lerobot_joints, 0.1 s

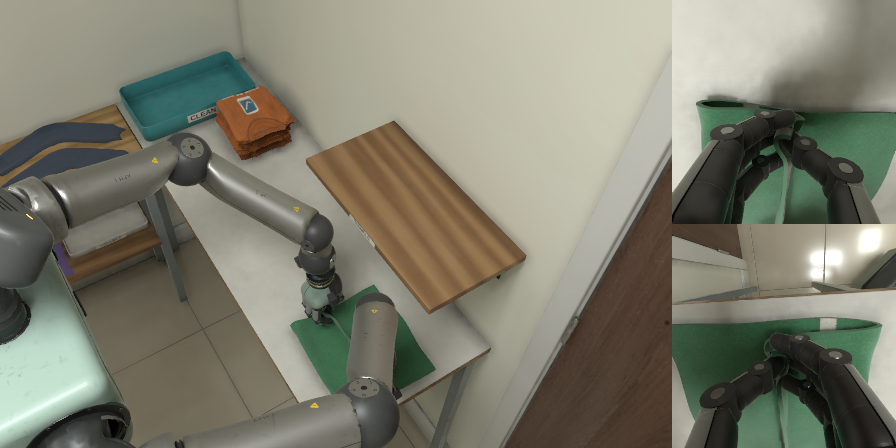R joints 82 15 -115 71 -58 -3 -32, 595 -106 802, 8 0 -100, -100 1 -8, 2, tips 0 -8 145, 23 -3 145, 0 11 149, -23 3 146. L joints 81 14 -114 68 -59 -2 -34, 598 101 798, 7 -1 -100, 100 0 7, 2, tips 0 6 145, 23 1 144, 0 -13 149, -23 -2 145. Torso joints 796. Base. Camera 179 -581 2130, 34 52 -78, 84 -54 1
{"right_j1.pos": 81.7, "right_j2.pos": 15.1, "right_j3.pos": -115.5, "right_j4.pos": 70.7, "right_j5.pos": -58.4, "right_j6.pos": -3.1, "right_j7.pos": -31.6, "right_grip.pos": 1, "right_thumb_x.pos": 0.0, "right_thumb_y.pos": -8.5, "right_thumb_z.pos": 144.7, "right_index_x.pos": 23.0, "right_index_y.pos": -3.3, "right_index_z.pos": 144.9, "right_middle_x.pos": 0.0, "right_middle_y.pos": 10.9, "right_middle_z.pos": 148.5, "right_ring_x.pos": -23.0, "right_ring_y.pos": 2.7, "right_ring_z.pos": 145.8, "left_j1.pos": 80.6, "left_j2.pos": 14.1, "left_j3.pos": -114.4, "left_j4.pos": 68.2, "left_j5.pos": -58.9, "left_j6.pos": -2.5, "left_j7.pos": -33.8, "left_grip.pos": 1, "left_thumb_x.pos": 0.0, "left_thumb_y.pos": 6.2, "left_thumb_z.pos": 145.4, "left_index_x.pos": 23.0, "left_index_y.pos": 1.1, "left_index_z.pos": 143.9, "left_middle_x.pos": 0.0, "left_middle_y.pos": -13.0, "left_middle_z.pos": 148.6, "left_ring_x.pos": -23.0, "left_ring_y.pos": -2.3, "left_ring_z.pos": 145.5, "t1.pos": 796.5, "forward.pos": 0.0, "left.pos": 0.0, "turn_left.pos": 0.0}

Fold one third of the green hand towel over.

{"right_j1.pos": 82.3, "right_j2.pos": 16.1, "right_j3.pos": -115.1, "right_j4.pos": 73.4, "right_j5.pos": -59.2, "right_j6.pos": -4.6, "right_j7.pos": -29.8, "right_grip.pos": 0, "right_thumb_x.pos": 0.0, "right_thumb_y.pos": 3.8, "right_thumb_z.pos": 139.0, "right_index_x.pos": 23.0, "right_index_y.pos": -5.9, "right_index_z.pos": 143.6, "right_middle_x.pos": 0.0, "right_middle_y.pos": -1.6, "right_middle_z.pos": 143.9, "right_ring_x.pos": -23.0, "right_ring_y.pos": -1.7, "right_ring_z.pos": 143.8, "left_j1.pos": 81.4, "left_j2.pos": 15.4, "left_j3.pos": -114.0, "left_j4.pos": 71.5, "left_j5.pos": -59.5, "left_j6.pos": -4.3, "left_j7.pos": -32.1, "left_grip.pos": 0, "left_thumb_x.pos": 0.0, "left_thumb_y.pos": -8.7, "left_thumb_z.pos": 138.4, "left_index_x.pos": 23.0, "left_index_y.pos": 1.4, "left_index_z.pos": 143.7, "left_middle_x.pos": 0.0, "left_middle_y.pos": 0.4, "left_middle_z.pos": 144.0, "left_ring_x.pos": -23.0, "left_ring_y.pos": 2.0, "left_ring_z.pos": 143.4, "t1.pos": 796.5, "forward.pos": 0.0, "left.pos": 0.2, "turn_left.pos": 0.0}
